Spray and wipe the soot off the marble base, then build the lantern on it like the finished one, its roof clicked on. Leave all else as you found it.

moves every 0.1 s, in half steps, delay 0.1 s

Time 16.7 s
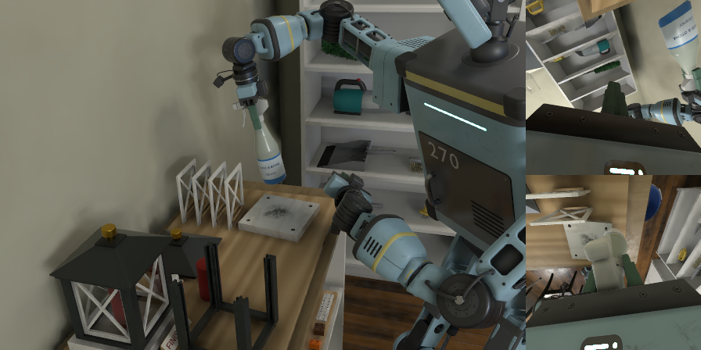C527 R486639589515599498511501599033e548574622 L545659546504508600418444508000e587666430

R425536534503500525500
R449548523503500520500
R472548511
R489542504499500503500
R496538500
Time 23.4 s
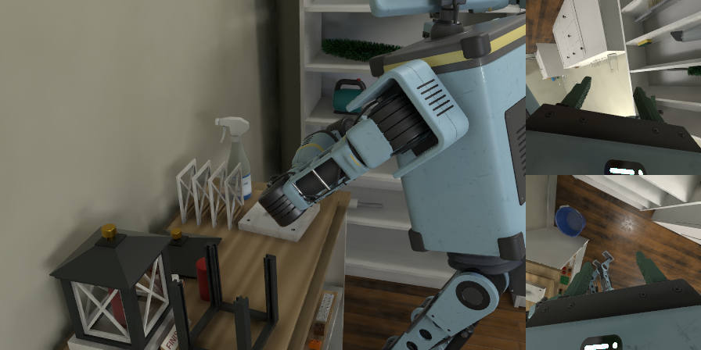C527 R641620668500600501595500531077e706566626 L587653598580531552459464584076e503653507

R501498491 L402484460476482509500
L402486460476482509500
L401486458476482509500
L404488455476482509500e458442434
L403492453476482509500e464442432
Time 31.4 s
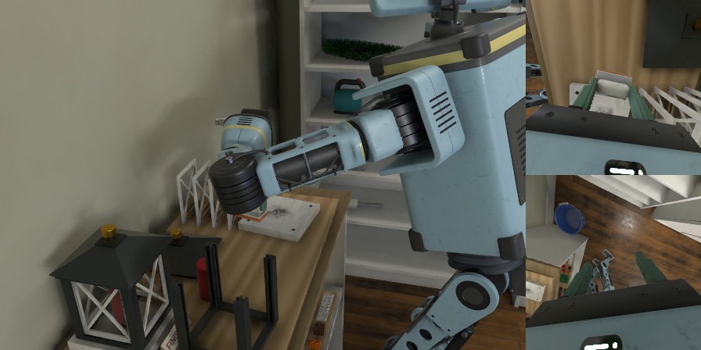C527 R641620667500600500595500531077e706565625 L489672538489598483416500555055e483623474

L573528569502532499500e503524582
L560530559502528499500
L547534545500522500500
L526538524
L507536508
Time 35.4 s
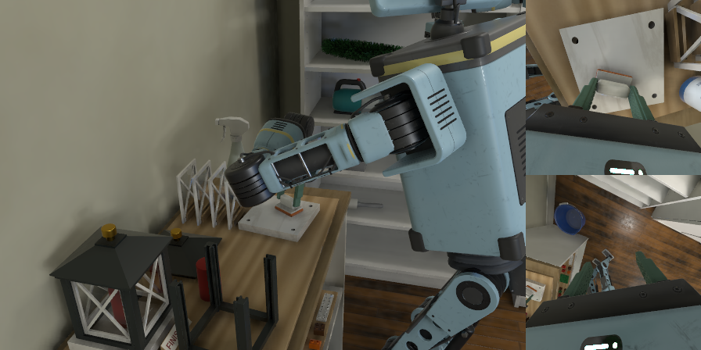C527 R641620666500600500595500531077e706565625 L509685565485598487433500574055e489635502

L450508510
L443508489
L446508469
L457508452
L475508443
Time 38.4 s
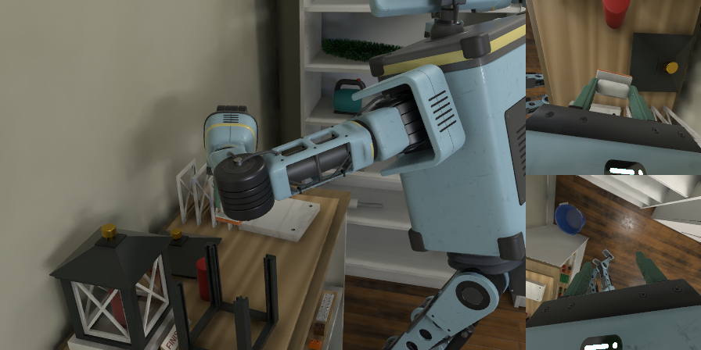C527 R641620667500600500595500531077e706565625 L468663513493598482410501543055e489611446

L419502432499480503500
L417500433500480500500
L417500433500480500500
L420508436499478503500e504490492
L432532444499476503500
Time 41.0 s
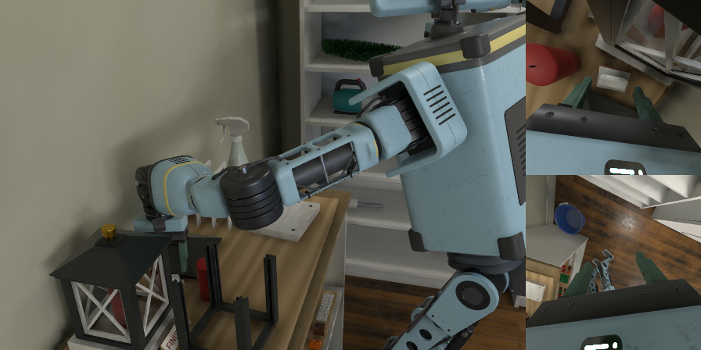C527 R641620667500600500595500531077e706565625 L436679486500598482400501505072e491612442

L518406491507514497500
L519406489507514497500
L519406489508514499500
L528410483510516498500
L538422475509518496500
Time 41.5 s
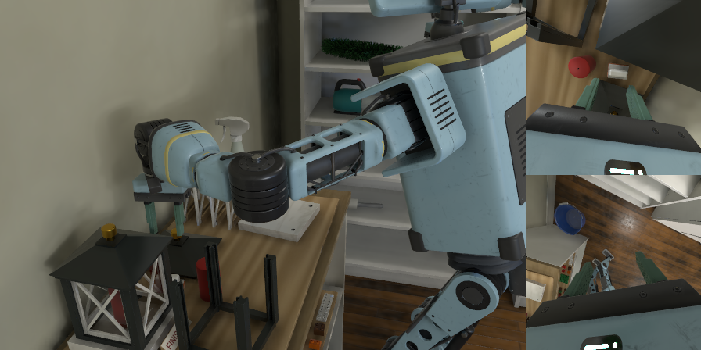C527 R641620667500600500595500531077e706565625 L442652484499599489402501519050e496603433

L556448460509518496500
L571476450509516496500
L576500446509514496500e579452432
L573514449507514497500e580462440
L558518461507510497500e564470459
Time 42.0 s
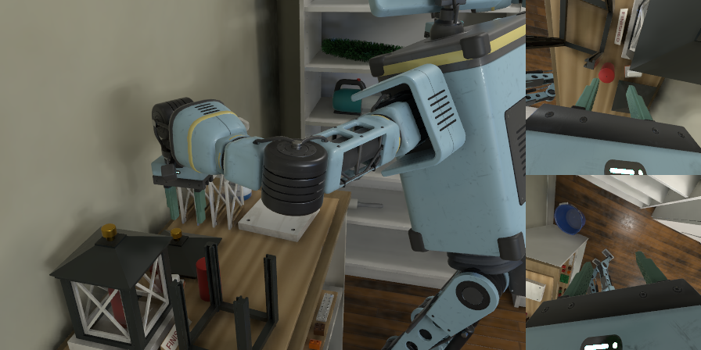C527 R641620667500600500595500531077e706565625 L459644471500600497406500534050e515591416

L538514475506506498500
L519510487
hold
hold
hold
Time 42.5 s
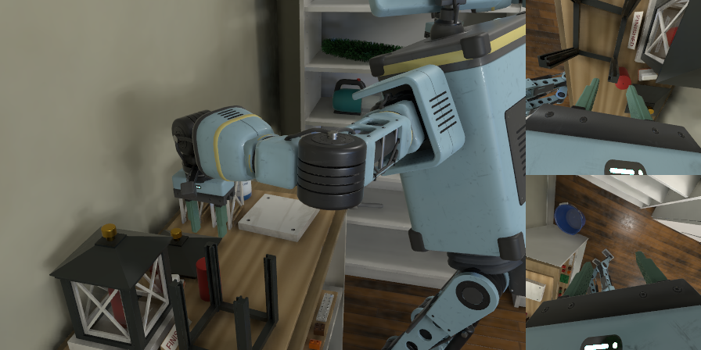C527 R641620667500600500595500531077e706565625 L466646466500600500408500538050e521588412

L499520498498502501500
L499542498499502503500
L499556498499500503500
L499558498
L500552500
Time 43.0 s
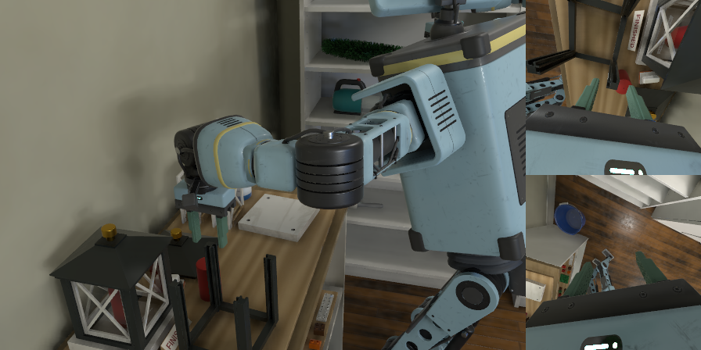C527 R641620667500600500595500531077e706565625 L466656466499600499408499539050e520588413

L500544500
L500526500
hold
hold
L500500500500500500460
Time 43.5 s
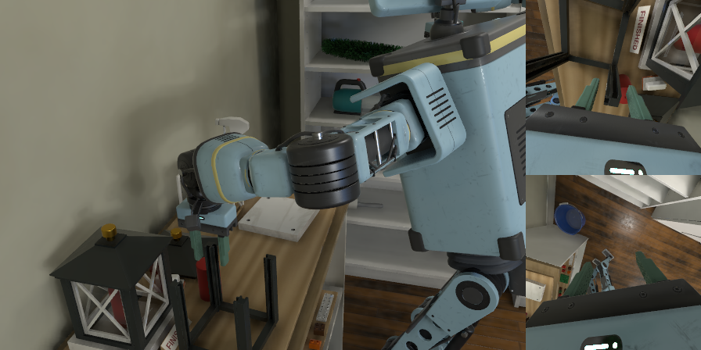C527 R641620667500600500595500531077e706565625 L466663466499600499408499539050e518588414

L500500500500500500460
L500500500500500500460
L500500500500500500464
hold
hold
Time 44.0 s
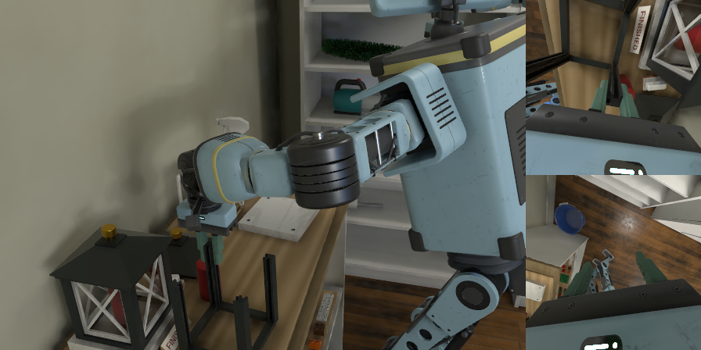C527 R641620667500600500595500531077e706565625 L466663466499600499408499539020e518588414

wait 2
L500478500
L503456501500502500500
L518432502500510500500e518496491
L535418508499520498500e527494486
L549414512498530501500e529490487
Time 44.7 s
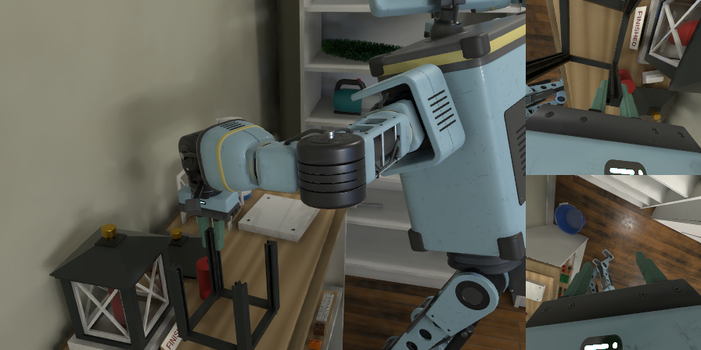C527 R641620667500600500595500531077e706565625 L470650467499600500411499546020e523587411

L558422519497534499500
L559436531499534498500
L557452543499536498500
L555468561500536500500
L553482574499536498500
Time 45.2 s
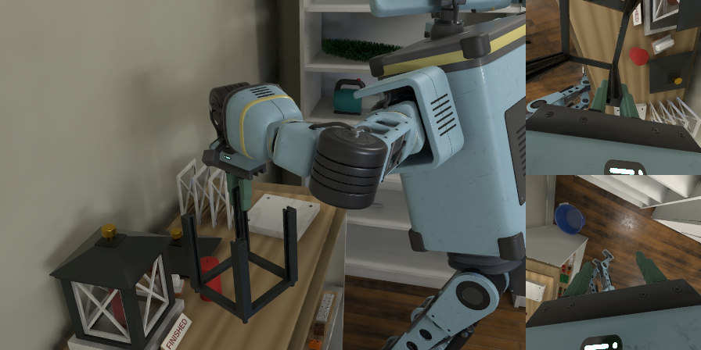C527 R641620667500600500595500531077e706565625 L486634477499600500431499573020e524586410

L550492584499536498500
L551498590499534498500
L551500590500536500500
L551500590500536500500
L550498588498534501500
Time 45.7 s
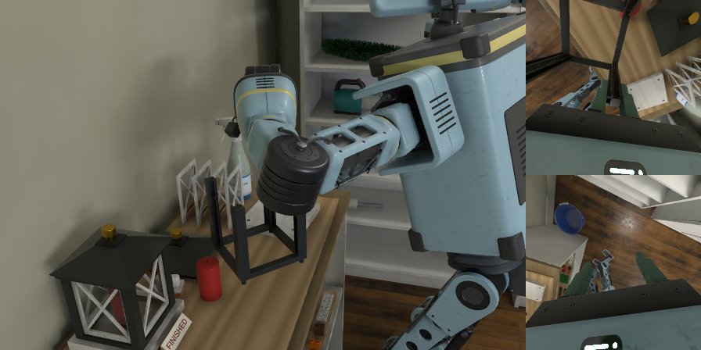C527 R641620667500600500595500531077e706565625 L500634501499600500459499591020e502596426

L549498591498536501500e407552618
L549498591500536500500e422540629
L551498590499536498500e437516628
L552500587499534498500e453492624
L550500588500534500500e464472620
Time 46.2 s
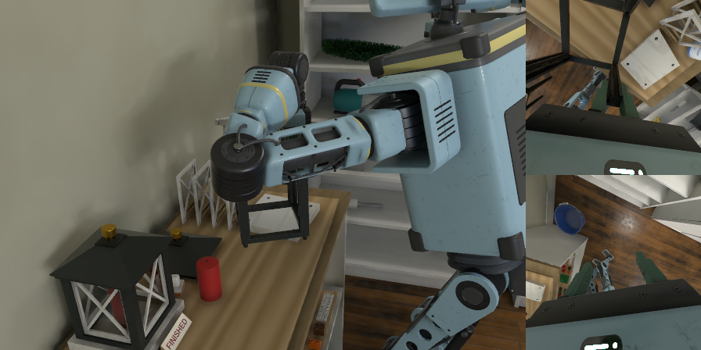C527 R641620667500600500595500531077e706565625 L514634526500600500492500600020e482604460

L543506586498536501500e476466614
L534512585498536501500e485482608
L517526581501534502500e494506592
L500544575500534500500e499526573
L485552570500532500500e503532554
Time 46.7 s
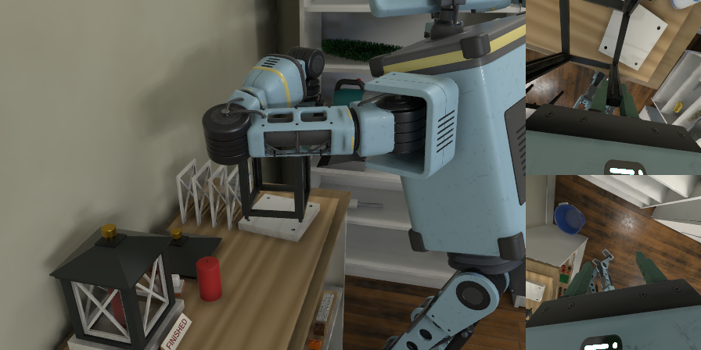C527 R641620667500600500595500531077e706565625 L521640549500600500527500596020e479603487

L478558562500530500500e505532541
L483552540500520500500
L492540518499508503500
L495520504
hold
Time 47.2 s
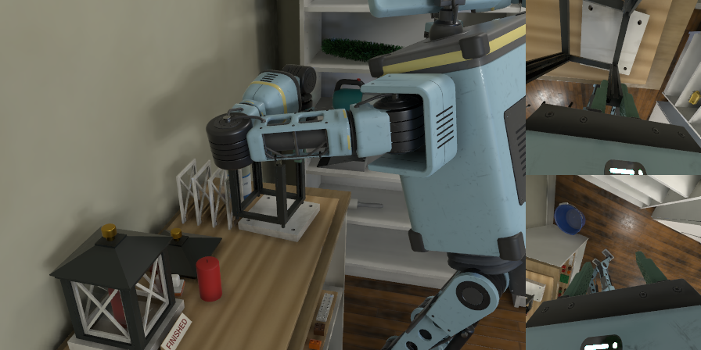C527 R641620667500600500595500531077e706565625 L518652559500600500542500591020e480609493

L499498498500500500500
hold
L501500502499500503500
L509504512
L517508522
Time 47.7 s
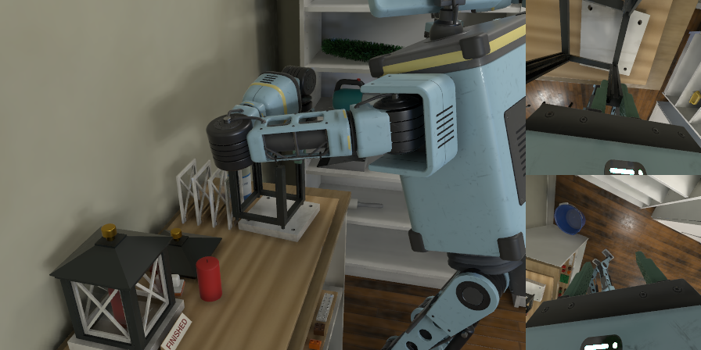C527 R641620667500600500595500531077e706565625 L519652560500600500541500591020e480610495

L524510530
L525510531501500504500
L522512526
L516514520
L508514510
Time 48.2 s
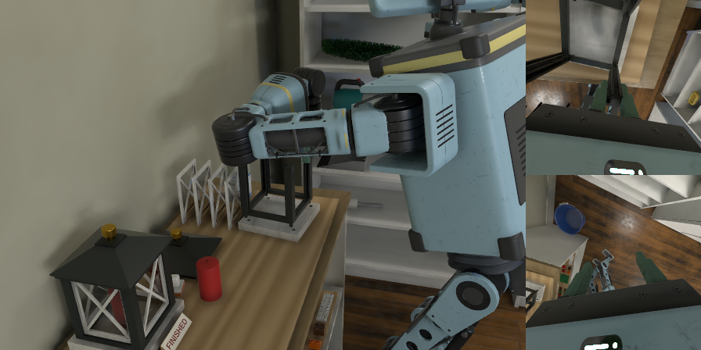C527 R641620667500600500595500531077e706565625 L525656567500600500542500591020e482612504

L503514503
L500516500
L499514498
L499508498
hold
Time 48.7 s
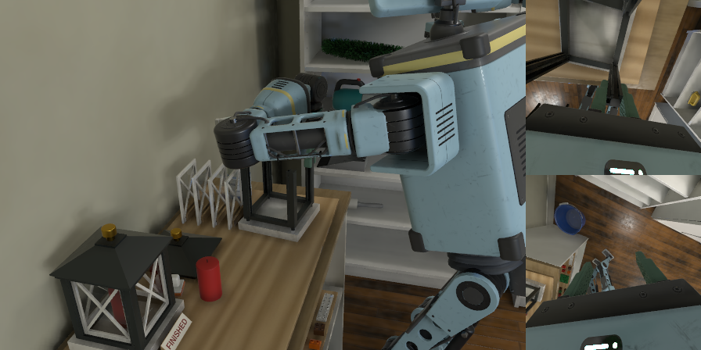C527 R641620667500600500595500531077e706565625 L525659567499600501542500591020e483614504

L498502501
hold
L498502501
L497510499
L496516500
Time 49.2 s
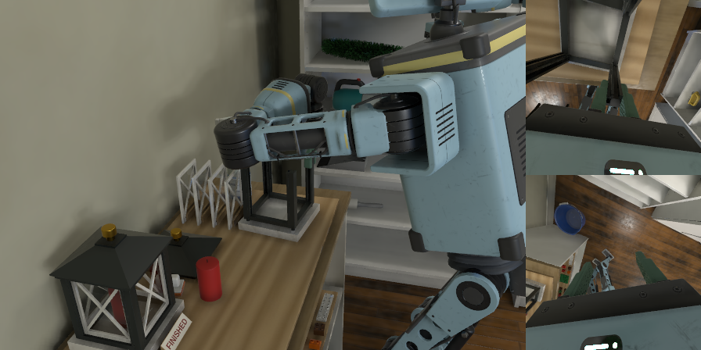C527 R641620667500600500595500531077e706565625 L525660567499600501542500591020e483614504

L496520500499500498500
L496520500
L494518500499500498500
L494518500
hold
hold
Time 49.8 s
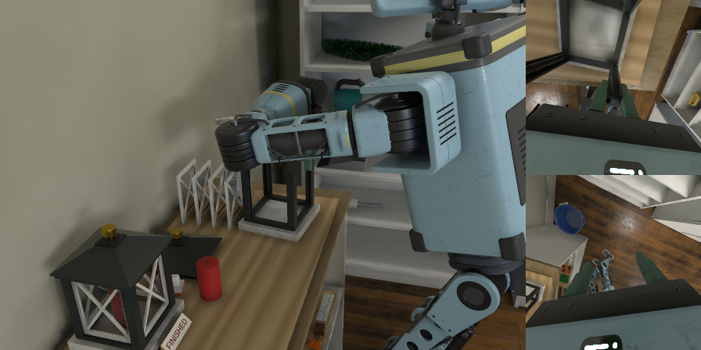C527 R642620666500600500595500531077e706565625 L525661567499600501542499591020e483615503

L494508500499500496520
L494496500
L496490501
L500486500
L504476499
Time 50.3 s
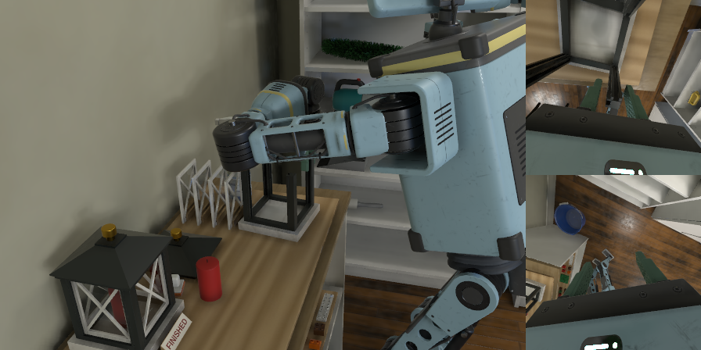C527 R641620667500600500595500531077e706565625 L524660567501600501542499591040e482615503

L502456499e496470501
L497432497
L492414490
L478418470500494500500e486434463
L461432446499488498536e485438431
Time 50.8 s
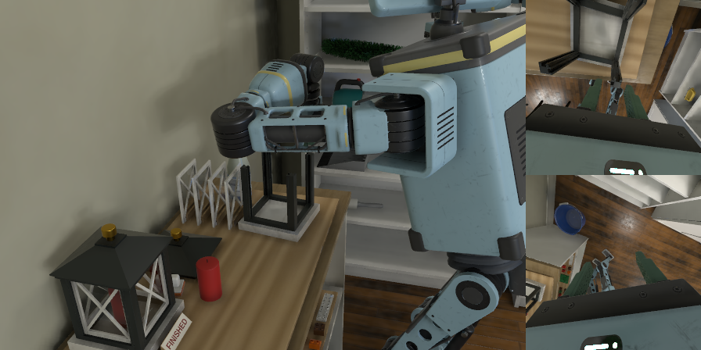C527 R641620667500600500595500531077e706565625 L522642564501600501540499592040e481602500

L448458430499486498500e488470411
L443480421500488500500e494492400
L440492420500488500500e501500393
L440498420499488498500e509502392
L442504419497486499500e515502392
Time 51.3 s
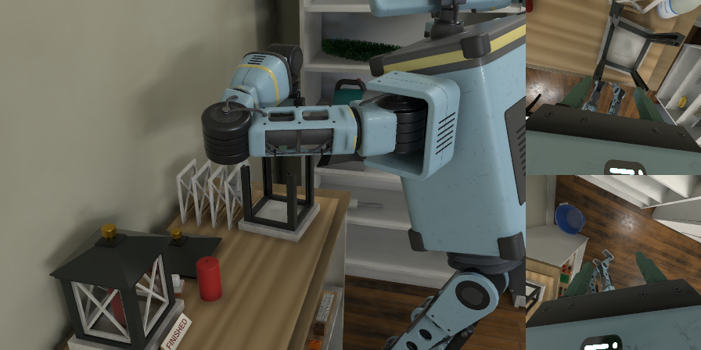C527 R641620667500600500595500531077e706565625 L507635543502600501529498596076e480599472

L440506420498486501500e523502395
L440512420500488500500
L440520420500488500500
L441526422500486500500
L443532423498486501500
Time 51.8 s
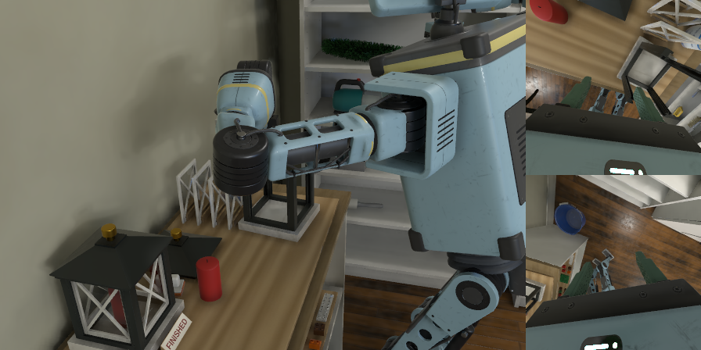C527 R641620667500600500595500531077e706565625 L490640521502600501516498599076e489600444

L444538425498486501500
L446544429500486500500
L447550428500488500500
L447550428500488500500
L448550430500486500500
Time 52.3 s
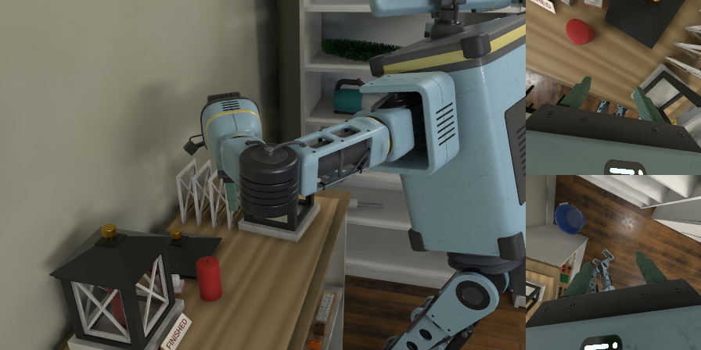C527 R641620667500600500595500531077e706565625 L475652500502600501504499600076e501599428

L448550430498486501500
L448550430498488501500
L451546433500488500500
L463536448500490500500
L474524465501494502500
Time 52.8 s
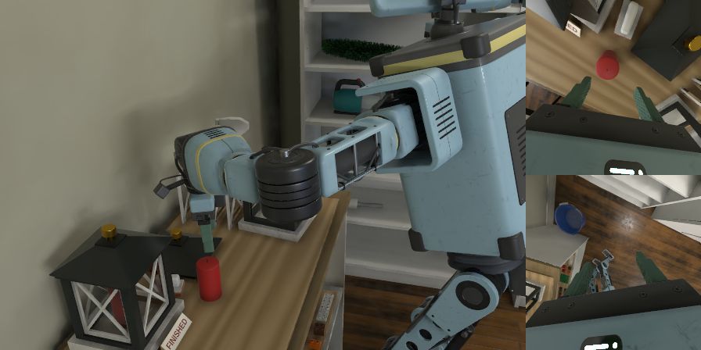C527 R641620667500600500595500531077e706565625 L461664482503600501492499600076e507598422

L487512483
hold
hold
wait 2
L501518502498498501500
L503538503497498503500
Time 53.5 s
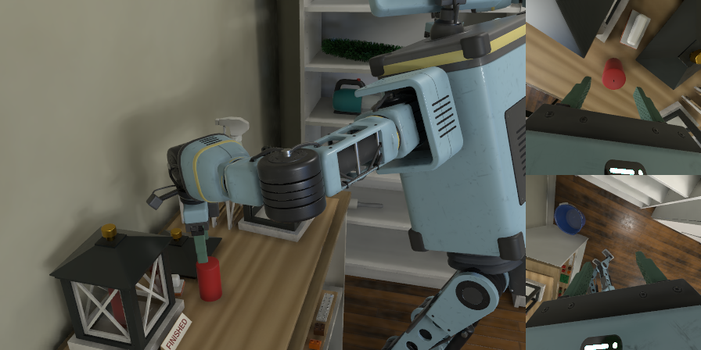C527 R641620667500600500595500531077e706565625 L460666480502600501491499600076e507598421

L504550505
L503554503499500503500
L501550502
L500538500
L500520500
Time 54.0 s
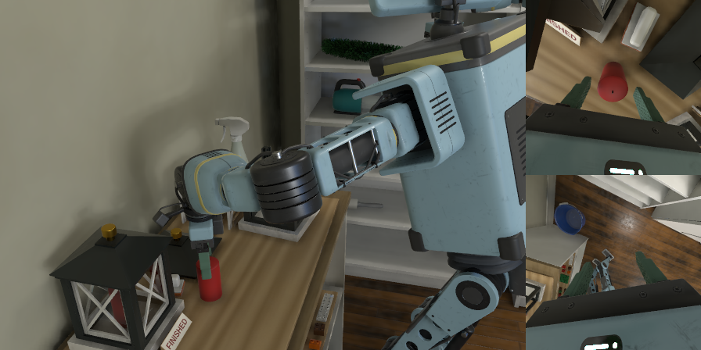C527 R641620667500600500595500531077e706565625 L460680481500600499490501600076e504600424

hold
hold
L500500500500500500470
hold
hold
hold
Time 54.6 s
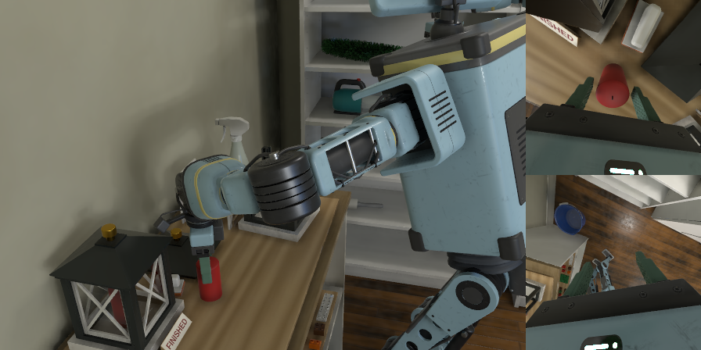C527 R641620667500600500595500531077e706565625 L460681481500600499490500600061e504600424

hold
hold
L500500500500500500495
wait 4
L501478502
L505456507
L516446532500506500500
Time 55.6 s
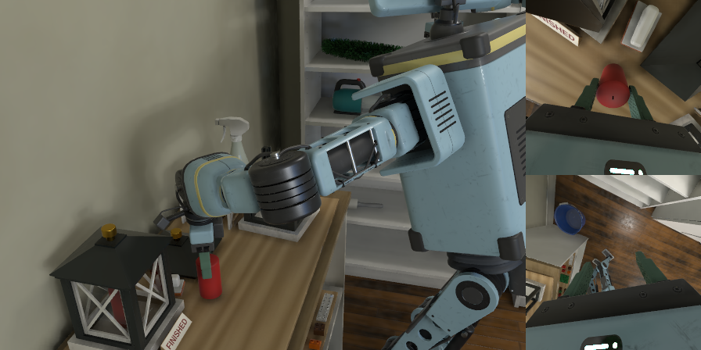C527 R641620667500600500595500531077e706565625 L461677481500600500490500600051e505599423

L531450561500512500500
L543464580500516500500
L546480589500516500500
L548486595502518499500
L550486594502518499500e456516555
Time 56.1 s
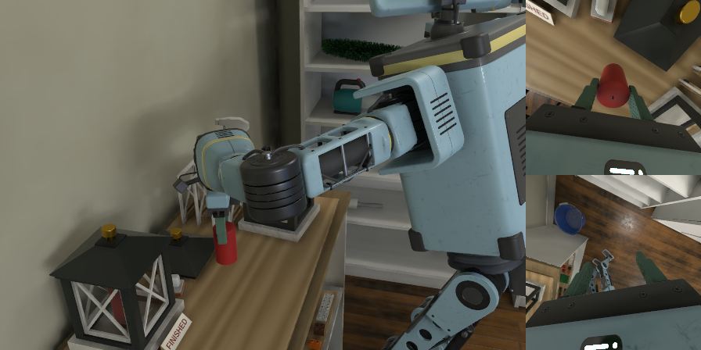C527 R641620667500600500595500531077e706565625 L472668503499600500505500600051e498603431

L550486593500518500500e454512564
L550484593500518500500
L551488592499518498500
L550486593501518497500
L550486593502518499500
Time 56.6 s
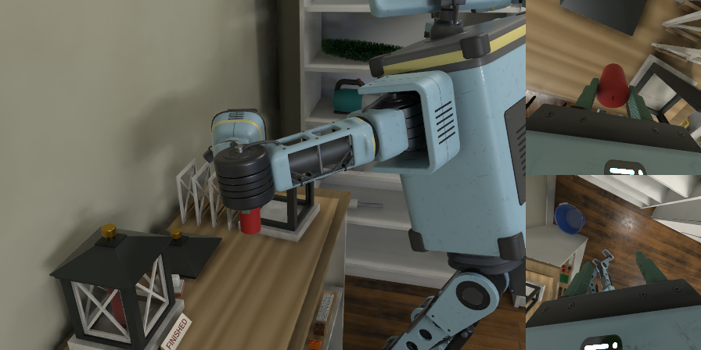C527 R641620667500600500595500531077e706565625 L486665529500600500522500598051e486607452

L550486593500518500500e468508597
L550486593500518500500e475504603
L548488593500516500500e482506605
L545490586502516499500e490506598
L540498573502516499500e497506582
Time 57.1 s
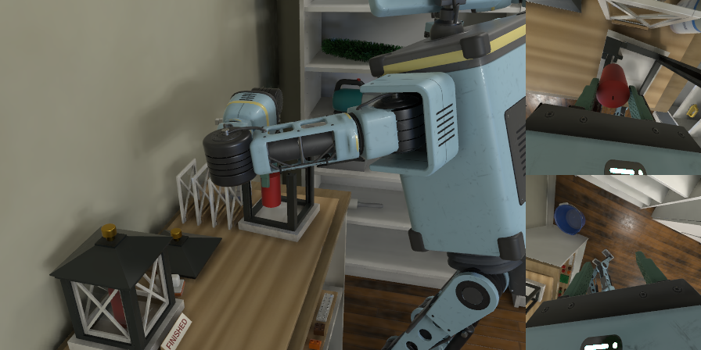C527 R641620667500600500595500531077e706565625 L500661554500600500537500593051e479609480

L525512544
L511526517
L501522504
hold
hold
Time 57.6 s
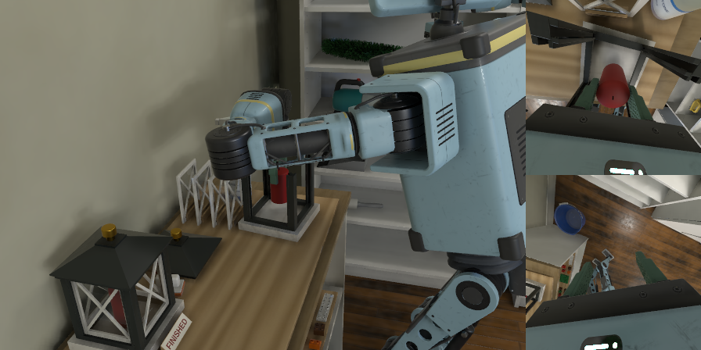C527 R641620667500600500595500531077e706565625 L503665560500600501541499591051e480612487

hold
L501514497498502501500
L499530498
L499538498
L499536498
L502532499
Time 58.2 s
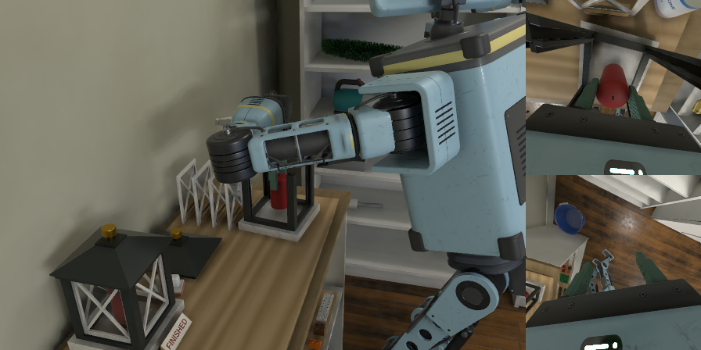C527 R641620667500600500595500531077e706565625 L503672560500600500542500591051e480615487

L502526499
L500514500
hold
hold
hold
L500500500500500500521
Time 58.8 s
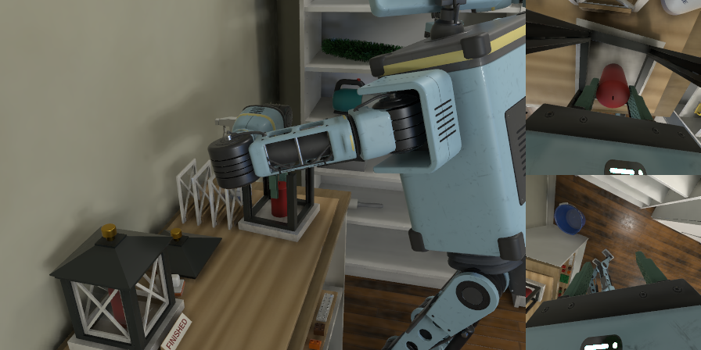C527 R641620667500600500595500531077e706565625 L503676560500600500542500591051e481617486

L500498500
L500496500
L500492500
L500476500
L498454501
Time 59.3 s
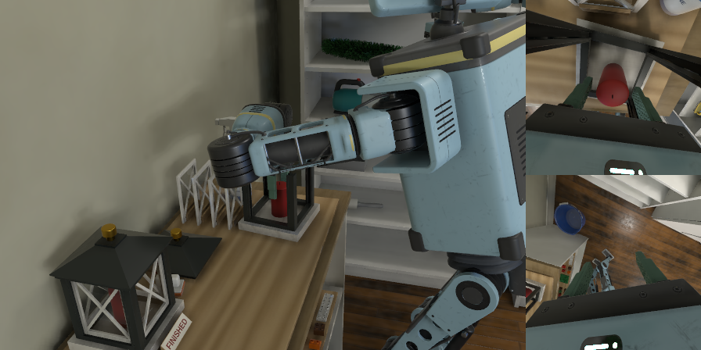C527 R641620667500600500595500531077e706565625 L503673560500600500542500591072e481616486

L498426501e494462502
L498406501e493450505
L494400502
L487410505497504499460
L483442506495516498460
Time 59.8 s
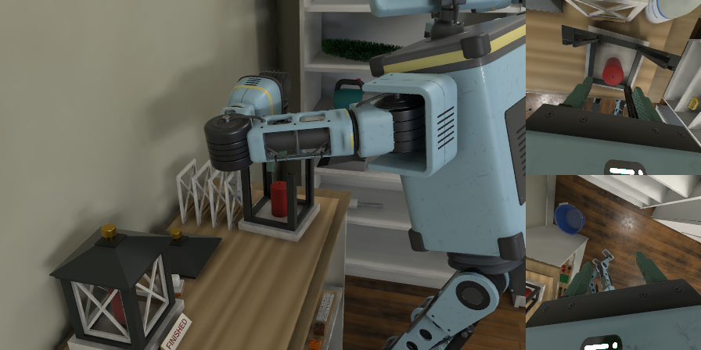C527 R641620667500600500595500531077e706565625 L502649560500600500543500590071e479604488

L482476504495530498460
L481492505495536498470
L477496507495536498500
L474498505492536496500
L474500505492534496500
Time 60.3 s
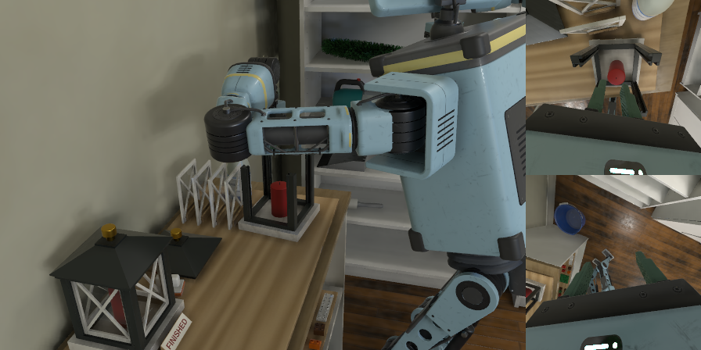C527 R641620667500600500595500531077e706565625 L497646562502600494567503575026e479603490

L475500507495534498500
L473500508495536498500
L472500506495536498500e501488515
L472502506495536498500e500478513
L472504506495536498500e501476515
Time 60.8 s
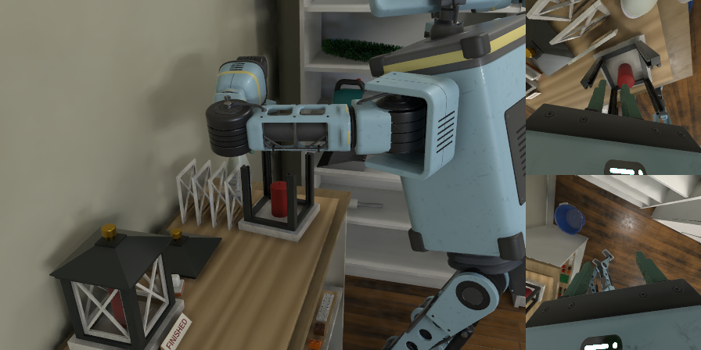C527 R641620667500600500595500531077e706565625 L488646564501599487589505545026e480600495

L474506505493534498500e502486516
L475510507493534498500e504498516
L475514507495536498500e504504516
L474514505494536496500e503502514
L474516505494534496500
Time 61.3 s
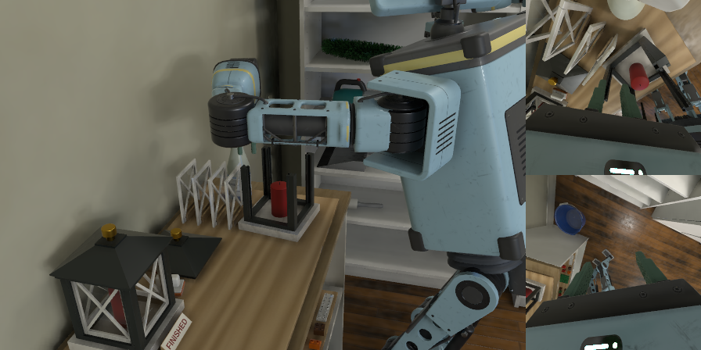C527 R641620667500600500595500531077e706565625 L481649565499598481599504512026e480599499

L475512507495536498500
L477512507493536498500
L476514505493534498500
L476514505495532498500
L481510505497526499500
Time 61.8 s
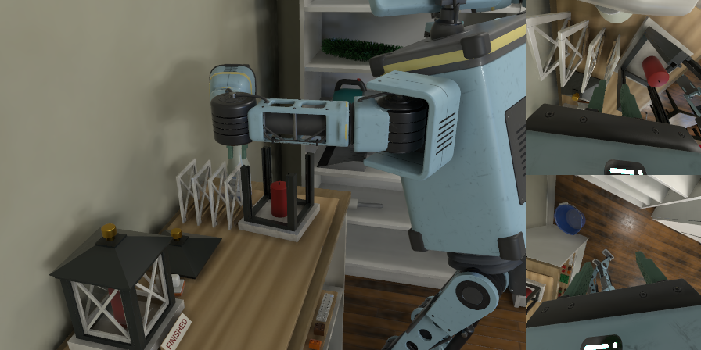C527 R641620667500600500595500531077e706565625 L475653567494597476598501479026e481600503

L487506505497518499500
L494502502498510501500
hold
L500500500500500500500
hold
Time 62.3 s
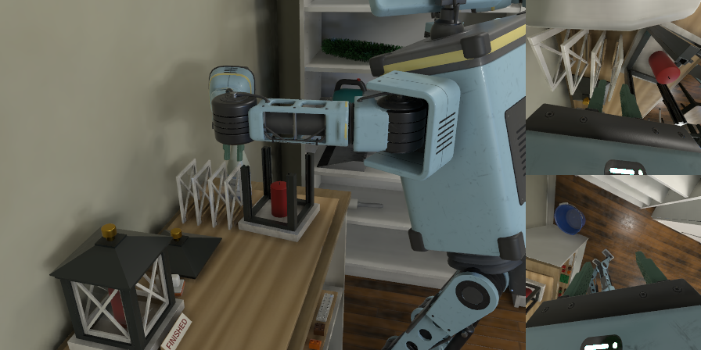C527 R641620667500600500595500531077e706565625 L473654568492597476595500470026e481600504

L500502500
L504516499502498499500
L507532495504496499500
L504544492
L498546490502500499500
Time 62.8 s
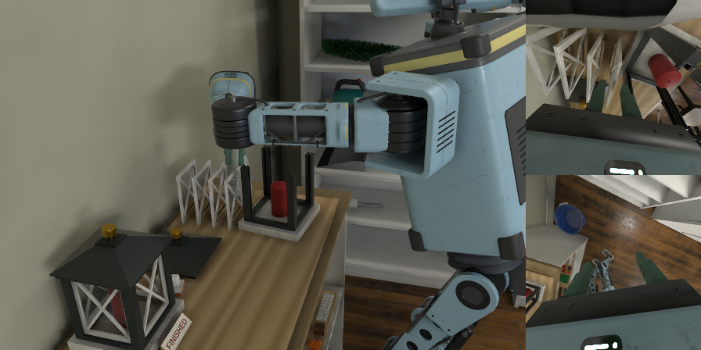C527 R641620667500600500595500531077e706565625 L474658567493597477596500472026e481602503

L498542490e498514490
L499534492e499508492
L499518496
L499506498
hold
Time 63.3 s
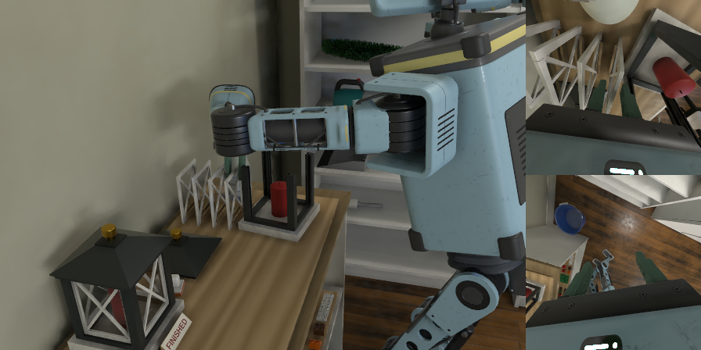C527 R641620667500600500595500531077e706565625 L473667565493597478596500472026e481606501

L500500500500500500474
hold
hold
hold
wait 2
L500478500
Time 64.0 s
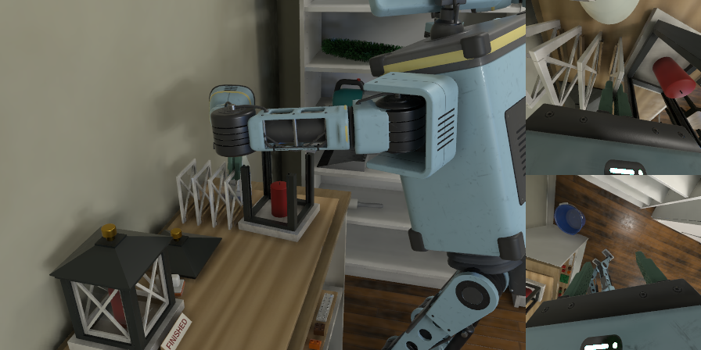C527 R641620667500600500595500531077e706565625 L473667565493597478596500471005e481606501

L500452500
L501424502503500501500
L503404503507500502500
L504394505509500501500e498446488
L504394505511500500500e500432489
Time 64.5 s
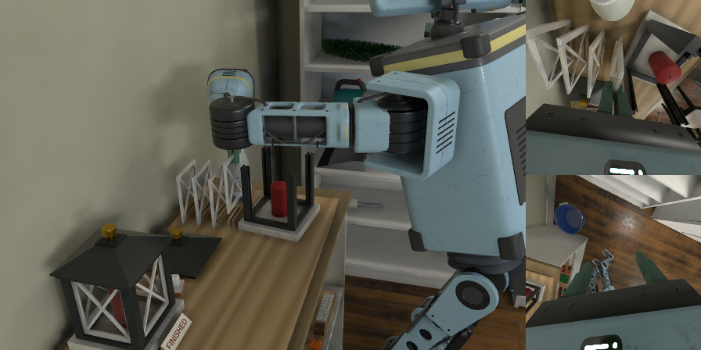C527 R641620667500600500595500531077e706565625 L474649565493598481596502471005e480596499

L504394505511500500500e504432488
L504392505511502500500e508428488
L504394505511502502500e511430489
L504394505511500502500e515428490
L504392505511500502500e517436489
